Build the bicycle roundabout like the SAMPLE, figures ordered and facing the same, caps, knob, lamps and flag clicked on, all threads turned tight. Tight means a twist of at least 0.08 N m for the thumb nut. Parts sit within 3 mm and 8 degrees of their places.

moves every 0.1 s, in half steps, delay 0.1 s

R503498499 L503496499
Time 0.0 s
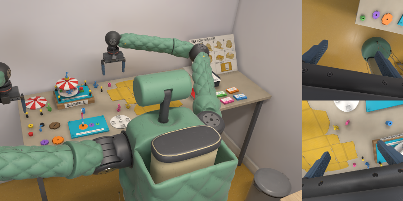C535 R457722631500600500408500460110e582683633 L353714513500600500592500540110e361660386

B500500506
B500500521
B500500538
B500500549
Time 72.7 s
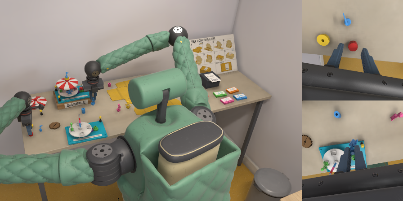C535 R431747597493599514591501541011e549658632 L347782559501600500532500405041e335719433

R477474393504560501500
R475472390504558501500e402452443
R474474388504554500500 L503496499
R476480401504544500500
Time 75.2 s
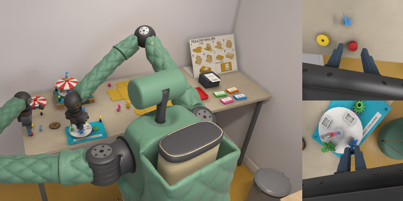C535 R419767554505598520595501468011e504652611 L347782559501600500532500405041e335719434

R501498498497500503500
R503500503490500503500
R504502506486500503500
R504502506485500505500
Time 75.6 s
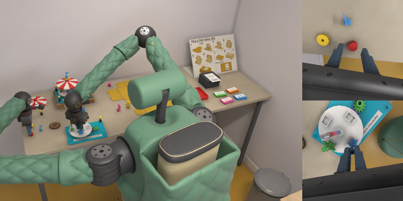C535 R419767554504598518595502468011e505653613 L347782559501600500532500405041e335719434

R504502506485500505500
R504502506484500503500
R504500506484500503500
R503500503488500504500
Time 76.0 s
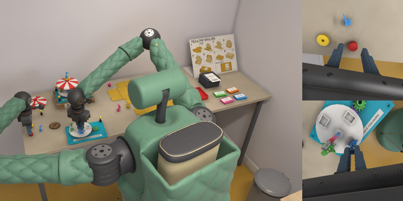C535 R420768556501600505595500468011e511659620 L347782559501600500532500405041e335719434

R504498501
hold
hold
hold
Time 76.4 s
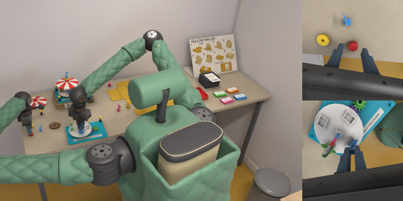C535 R420768556500600500595500468011e515662623 L347782559501600500532500405041e335719433

R502498501500500500512
hold
hold
hold
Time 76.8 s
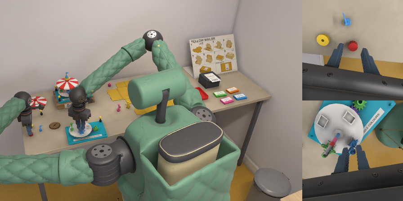C535 R420768556500600500595500468023e515662623 L347782559501600500532500405041e335719434

L503500499
L503508499
R503492499 L501516498499500502500
R503478499500498500500 L501522498
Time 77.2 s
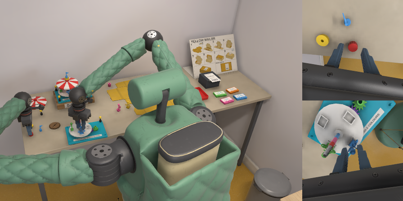C535 R420768556500600500595500468023e515662623 L347783559501600500532500405041e335719434

R502456505500488500500 L503520499
R501430515500472500500 L503512499
R496414533500456500500 L503504499500498500460
R492418555500444500500 L503498499500498500460
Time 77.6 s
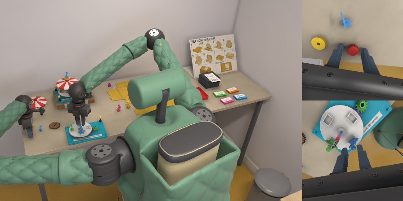C535 R419760558500600500597500478023e518659623 L347788559500600500532500405041e335721434

R489438573500440500500 L502498501500500500460
R486456582500436500500 L502498501500500500468
R486474582500436500500e517534522
R487484579500438500500e512536519
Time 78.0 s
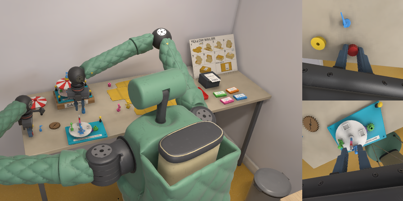C535 R417746572500600500598500522023e527661627 L347788559500600500532500405022e335721434

R489490575500438500500e508538518 L503492499
R488492577500436500500 L503480499
R487494572500438500503 L509460504
R488496570501436503500 L523440513e498484523
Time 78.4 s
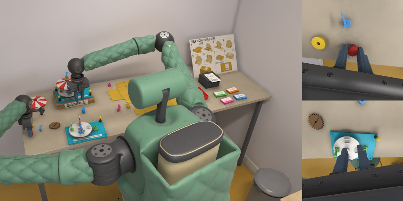C535 R413744590501600499577500564023e531668631 L347786559500600500532500405021e335721434

R491498569501436503505 L543434527e497480542
R491496569500438500500 L569444543
R489498569500436500500 L591460558
R490498567502436501500e489528507 L600476564
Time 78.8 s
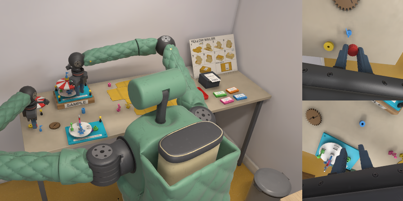C535 R411744605501600499539500592028e533675634 L356775565500600500532500405021e334717441

R490498565502438501503e488524504 L605486561
R488496564500438500500e486528503 L612488553
R488496564499436502500e484530503 L619490541
R490494565501438503500e484530503 L620490527
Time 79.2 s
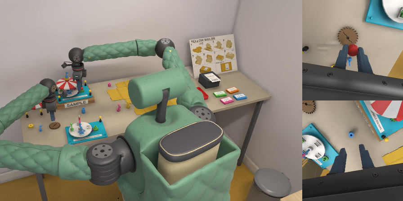C535 R407744620501600499492501600031e533679636 L379771578500600500533500405021e336716460

R492496566502438501500e482532502 L626490512
R490498565500438500500e477530500 L623490498
R487496568500436500500 L623490485
R489496569502436501500 L621490475500500500500
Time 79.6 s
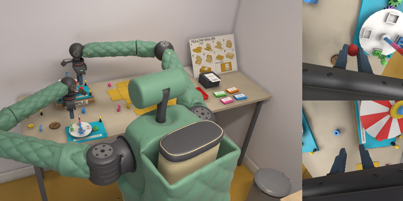C535 R405744635500600499447501585031e532683636 L405770581500600500533500405021e338716475

R489498569502436501500 L615492473
R489498573500436500500 L602500474e518506554
R489498575500436500500 L579512479
R487502574499438502500 L547526488
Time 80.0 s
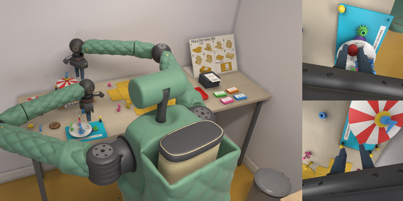C535 R402744650501600500414501550031e528687636 L429769576499600500532500405021e342717486

R486508576501438503500 L526532493
R487516580502436501500 L510528497
R487528579502436501500 L504516500
R488548577502438501500 L503506499
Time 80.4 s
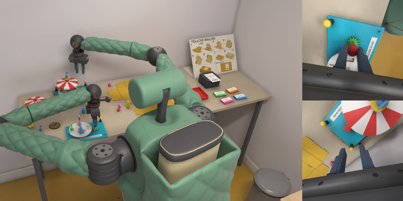C535 R398746668500600500400500506031e521692634 L436775575500600500533500405021e344720490

R490568567502440501500
R495586547502446501500
R500588523502460501500
R503580510500480500500
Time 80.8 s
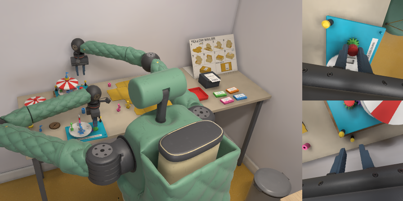C535 R396760682500600500407500462031e513702632 L436776575500600500532500405021e344721490

R502558501500494500500
R501534496
R503518497
hold
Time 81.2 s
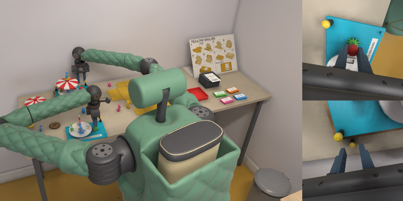C535 R395775683501600500411500454031e512709632 L436776574500600500532500405021e344721490

R503498499
hold
hold
L503500499
L503502499
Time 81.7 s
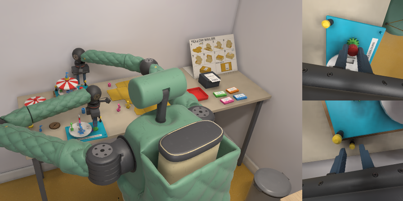C535 R395776683500600500411500454031e512710632 L436776574500600500532500405021e344721490

L503504499
L503508499
L503508499
L503508499
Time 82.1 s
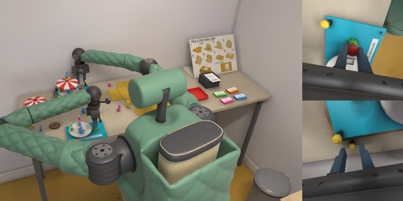C535 R395776683500600500411500454031e512710632 L436778574500600500532500405021e344722490

L503508499
L503510499
L502508501
L502510501
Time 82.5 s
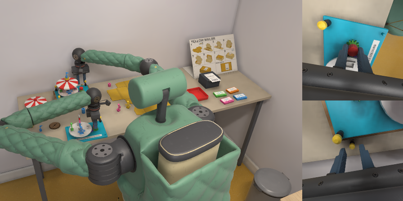C535 R395775683500600500411500454031e512710632 L436780574500600500532500405021e344723489

L502514501
L502520501
R503498499 L502498501
hold
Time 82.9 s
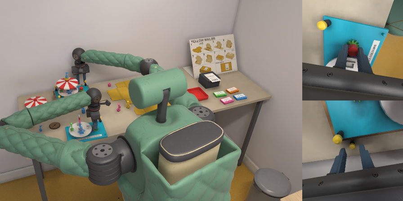C535 R396775683500600500411500454031e512710632 L436781574500600500532500405022e344724489

hold
hold
hold
hold
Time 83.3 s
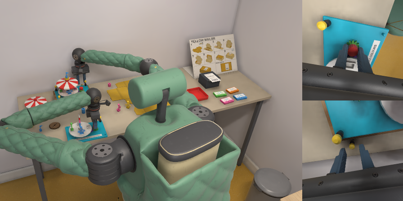C535 R395776683500600500411500454031e512710632 L436781574500600500532500405021e344724490

hold
R503500499 L503498499500500500512
R504508500
R504518500
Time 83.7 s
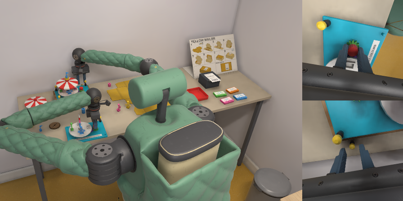C535 R395776683500600500411500454031e512710632 L436781574500600500532500405031e344724489

R504528500
R504534500 L502494501
R504532500 L502484501
R503528499 L501470498
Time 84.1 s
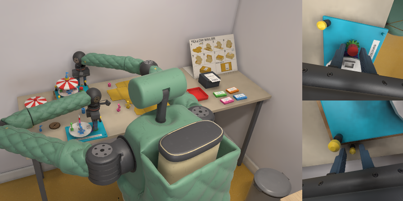C535 R396782683500600500411500454031e512713632 L436780574500600500532500405033e344724489

R503516499 L495444496
R503506499502500501470 L484424492500498500500
R503500497 L463418484
R503498497e477514487 L445424477500496500504e480464445
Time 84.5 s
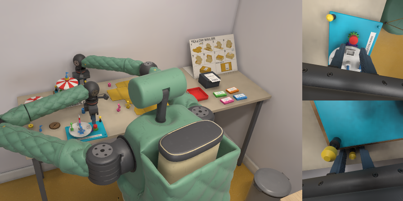C535 R396787683500600500411501454031e512715632 L433768573500600500533500406033e343718488

L426438470500496500500e476470427
L417458466500496500506e479484419
L408472465499496502500
L407480464499496502500
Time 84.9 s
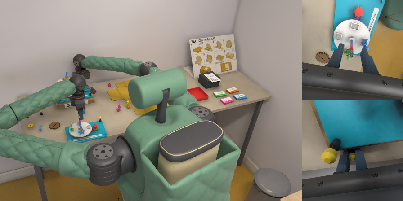C535 R396786683500600501411501454013e512716632 L415756567500600500536500407039e338711471

R504486500 L407490463500496500500
R504468500 L405492464500494500500
R503438499 L408492465e492502424
R503414497 L412492467499496502500
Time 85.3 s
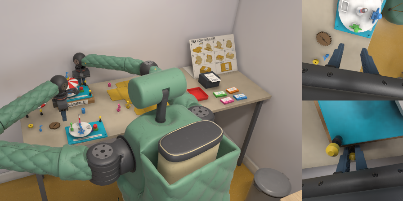C535 R396782683500600501411501454013e512714632 L394754559500600500539500408039e335711451

R509400488 L428492470
R515400478 L443494476
R525412458 L463494486
R534434434 L479496492
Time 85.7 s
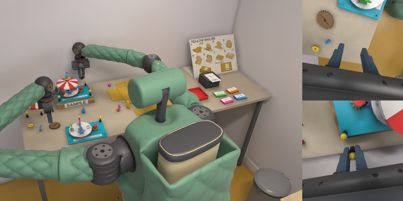C535 R397762680500600501411500454013e516703633 L379753553500600500540500409039e334711437

R544458412 L491498496500498500500
R551480395
R555498384
R556508382e553502514
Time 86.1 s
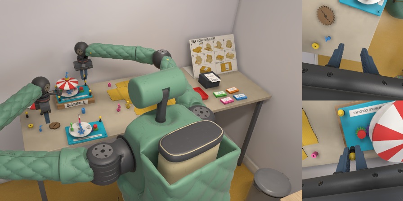C535 R405755663500600501411501454013e531697638 L377753552500600500541500409039e334711434

R555516384 Le498500510
R553518388
R557518385
R556520386
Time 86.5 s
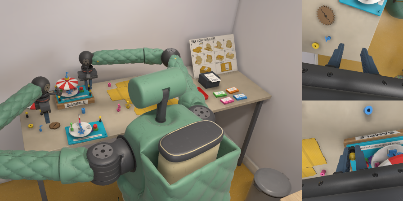C535 R418758635500600501411501454013e544696641 L377754552500600500541500409039e334711434

R554520386
R554520386
R554518386e512508502
R554518386
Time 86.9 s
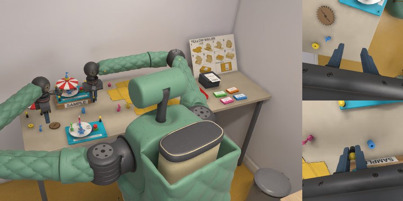C535 R428762614500600501411501454013e551698643 L377754552500600500541500409039e334711434

R555518384
R554518386
R555518384e487510499
R554518386e485510501
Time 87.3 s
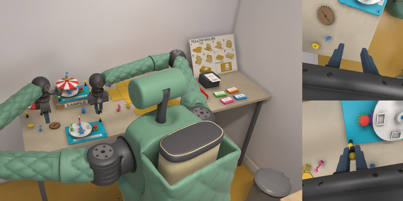C535 R441767586500600501411501454013e553699643 L377754552500600500541500409039e334711434

R549520399e477514498 L503496499
R540526417e478520500
R529536440e482528502
R517540466e487530501
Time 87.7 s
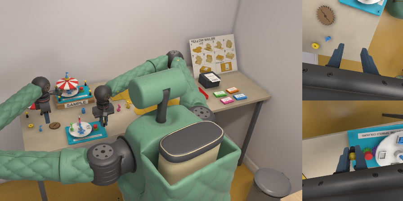C535 R449771568500600501411501454013e549700643 L377753552500600500541500409039e334711434

R508536484e489528500
R503520497
R503510499
R503504499
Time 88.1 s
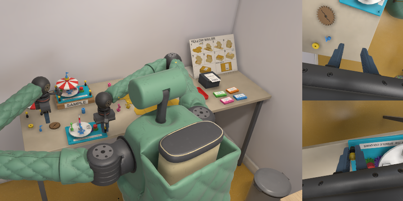C535 R451779563501600500411501454013e547704643 L377753553500600500541500409039e334711435

hold
hold
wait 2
R502498501499500502500
R502502501
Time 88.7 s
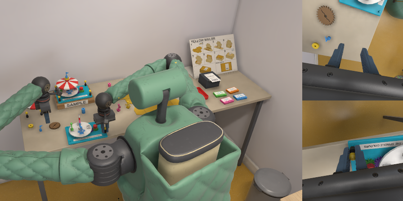C535 R451779563500600500411500454013e546705643 L377753552500600500541500409039e334711434

R502506501
R502508501
R502508501
R503508499
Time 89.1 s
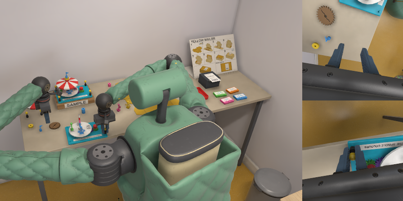C535 R451781564500600500411500454013e547706643 L377753552500600500541500409039e334711434

R503508499
R501510498
R501508498
R503508499
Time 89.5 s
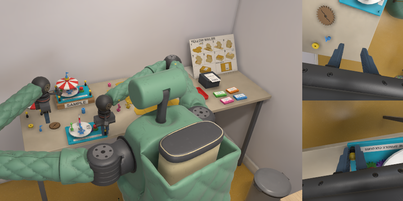C535 R451783564500600500411500454013e547708643 L377753552500600500541500409039e334711434

R502514501
R502518501
R502498501
hold
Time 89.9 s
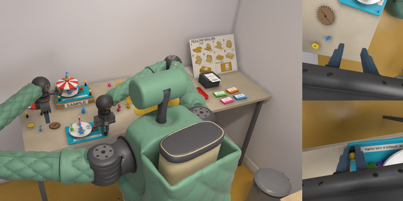C535 R451784564500600500411500454013e547708643 L377753552500600500541500409039e334711434

hold
hold
hold
hold
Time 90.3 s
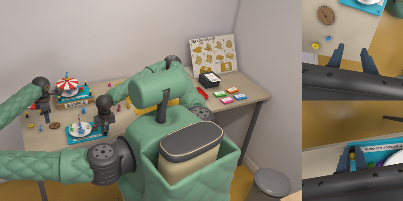C535 R451784564500600500411500454013e547708643 L377753552500600500541500409039e334711434

hold
R503496499500500500511
hold
hold
hold
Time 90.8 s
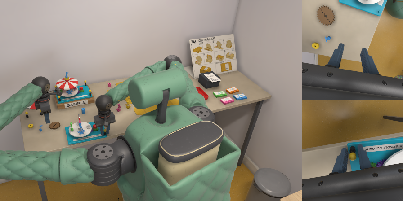C535 R451784564500600500411500454024e547708643 L377753552500600500541500409039e334711434

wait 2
R503492499 L503492499
R503480499 L504480500
R502464501 L509474510500498500500
R503446503 L517476528500494500500
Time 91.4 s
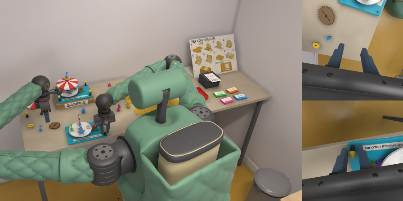C535 R451782564500600500411500454024e547707643 L377752552500600500541500409039e334711435

R502442518500502500500 L528490551500492500500
R500456545 L539510571500488500500
R496474578500502500500e547490507 L546524582500482500500e506508603
R495490603500504500500e552496505 L549528585500480500500
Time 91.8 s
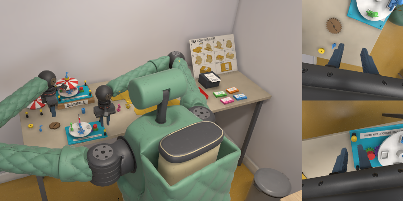C535 R451771571500600500411500455024e551701643 L384751565501600500548500412039e334711447

R494496617500506500500 L549528585502478501500
R494498624500508500500 L549530585502478501500e517514603
R494496624502508501506 L547526584500476500500
R495500625502508501500 L547528584500476500500
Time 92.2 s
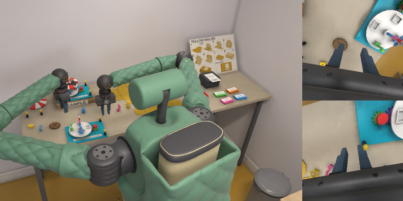C535 R449770596500600500409500459024e563701644 L393758584501600500562500422039e337712468

R494500622502508501508e527506502 L545530584502478501500
R494500624502508501500 L547528584502478501500
R492500623502508501504 L546530582500480500500
R493500626500508500500 L545534579502482501500
